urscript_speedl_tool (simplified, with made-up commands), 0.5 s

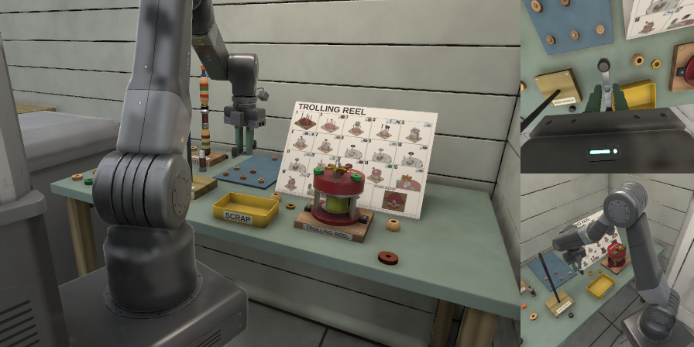R -40 274 981, 0 100 1, 85 0 -53, 21. Base. Camera 417, 1 33 94, 100 -2 0

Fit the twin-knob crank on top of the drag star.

speedl(in_tool([-0.018, 0.121, -0.180, 0.00, -0.01, -1.06]), a=5)
rq_move(255)
set_base([0.000, 0.000, 0.000])
